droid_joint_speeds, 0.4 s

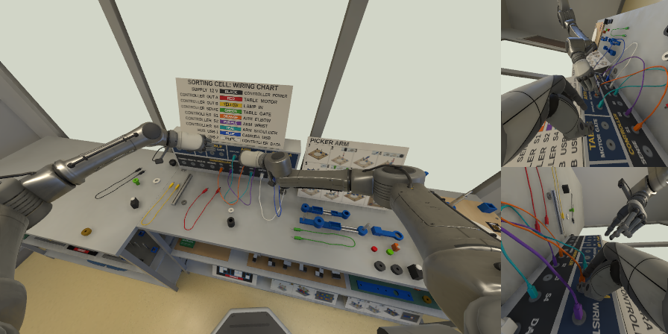R joints 59 40 -83 88 -17 -17 38, 741 -2 963, 78 8 -62, 6 98 20, 0, tips 17 40 134, 18 61 136, 7 48 68, -11 46 60. L joints 52 57 -48 98 108 -38 -85, 725 164 1041, 61 -32 -72, 25 95 -21, 17, tips 15 -28 134, 16 -74 136, 7 -47 80, -11 -43 71. Torso joints 797. Base. Camera 136 -2 1499, 72 -3 -69, -3 -100 0

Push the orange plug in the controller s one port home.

[-0.02, 0.01, 0.04, -0.07, -0.03, 0.20, -0.05, 1.00, -0.002, 0.000, 0.000, 0.000, 0.000, 0.000, 0.000, 0.000, 0.000, 0.000, 0.000, 0.000, 0.00, 0.00, 0.00, 0.01, 0.00, 0.00, 0.00, 0.84, 0.000, 0.000, 0.000, 0.000, 0.000, 0.000, 0.000, 0.000, 0.000, 0.000, 0.000, 0.000, 0.000, 0.000, 0.000, 0.000]
